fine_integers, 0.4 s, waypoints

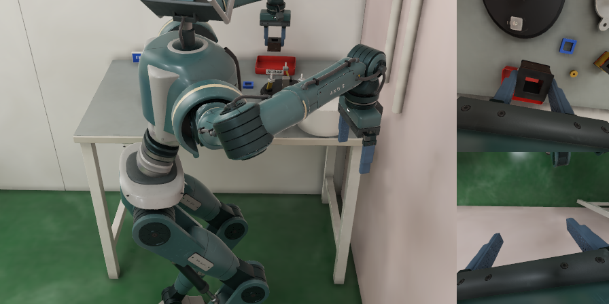R 331 -374 316, 0 0 -100, 0 100 0, 110. L 417 568 163, 0 1 -100, -95 32 0, 49. Base. Camera -104 -1250 977, 15 81 -57, 98 -19 -2
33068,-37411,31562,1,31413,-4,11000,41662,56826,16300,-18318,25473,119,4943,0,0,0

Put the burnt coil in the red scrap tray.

33059,-37428,31558,2,31412,-1,11000,41895,66621,8416,-19646,24485,201,3972,-2,-1,1
